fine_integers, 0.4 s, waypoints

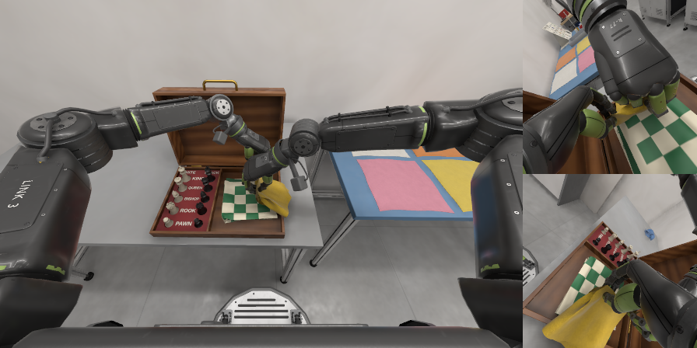R 416 10 104, 11 0 -99, 1 100 0, 0, tips 16 41 123, 24 57 125, 6 56 124, -10 43 56, -22 42 51. L 504 11 103, -9 0 -100, 1 100 0, 0, tips 17 -44 122, 24 -57 124, 6 -57 124, -10 -43 56, -22 -42 51. Base. Head 0 49. Camera 102 0 532, 66 0 -75, 0 -100 0
41554,961,10441,211,30330,-33,41,1552,4116,12264,2420,5686,12457,624,5627,12367,-1005,4303,5571,-2176,4210,5080,50351,1107,10304,-115,-30498,-67,0,1678,-4375,12179,2360,-5683,12426,622,-5687,12354,-1014,-4278,5578,-2192,-4179,5088,0,0,0,-12,8505

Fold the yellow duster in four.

41632,2978,9427,220,30338,-159,0,1811,6131,11352,2189,4638,12055,557,4727,11947,-1018,4329,5544,-2110,4187,5107,50399,3141,9162,-128,-30483,71,0,1836,-6094,11384,2170,-4726,12033,593,-4925,11954,-1068,-4230,5631,-2154,-4178,5090,-4,-7,1,-10,8504
